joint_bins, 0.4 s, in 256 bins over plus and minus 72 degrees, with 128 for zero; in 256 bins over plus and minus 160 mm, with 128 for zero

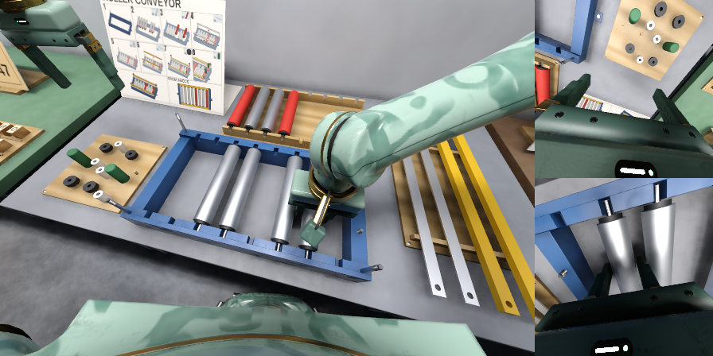R joints 126 25 -111 136 117 -81 140, 348 -84 43, 1 0 -100, 18 98 0, 43. L joints 133 57 -104 83 148 -126 69, 557 397 196, 0 0 -100, 1 100 0, 110. Torso joints 193. Base. Head 3 57. Camera 204 4 403, 54 3 -84, 5 -100 0

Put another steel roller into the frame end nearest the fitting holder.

132 129 130 128 134 127 126 101 128 127 128 132 128 130 131 162 128 128 128 128 128 128
